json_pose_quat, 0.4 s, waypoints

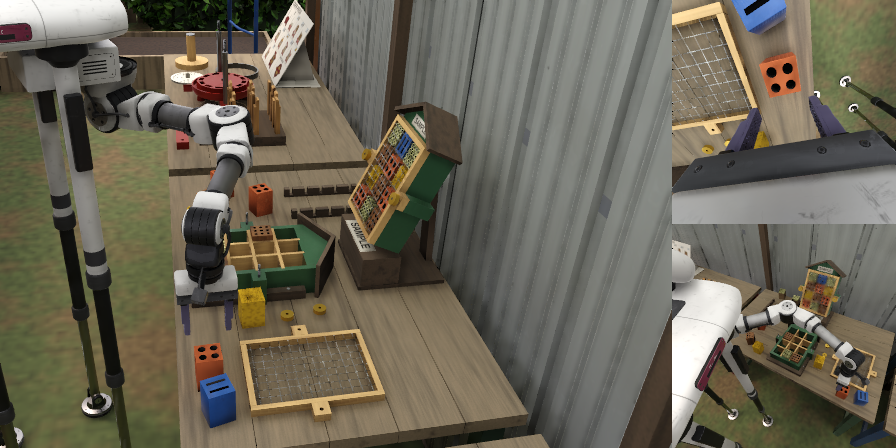R 206 -619 876, 0 1 -100, -95 30 0, 67. Base. Camera -198 -1605 1730, 49 71 -51, 84 -54 6
{"arm": {"position": [0.206, -0.619, 0.876], "rotation": [0.005, -0.592, 0.806, 0.005], "gripper": 0.067}, "base": [0.000, 0.000, 0.000]}

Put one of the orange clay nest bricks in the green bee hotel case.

{"arm": {"position": [0.193, -0.646, 0.872], "rotation": [0.003, -0.592, 0.806, 0.001]}}
